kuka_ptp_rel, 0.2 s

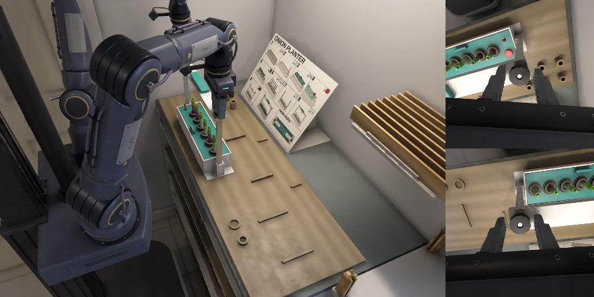R joints -35 25 -1 87 -16 79 -139, 421 -37 287, 0 0 -100, 4 100 0, 40. L joints -17 10 -24 90 -16 79 154, 425 314 287, 0 -1 -100, 38 92 -1, 40. Torso joints 582. Base. Camera 144 -745 854, 28 67 -69, 93 -38 0

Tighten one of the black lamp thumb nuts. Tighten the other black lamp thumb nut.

R: PTP_REL {A1 -0.02, A2 -0.03, A3 0.01, A4 -0.02, A5 0.00, A6 0.06, A7 0.02}
R: GRIP(3.9)
L: GRIP(4.0)
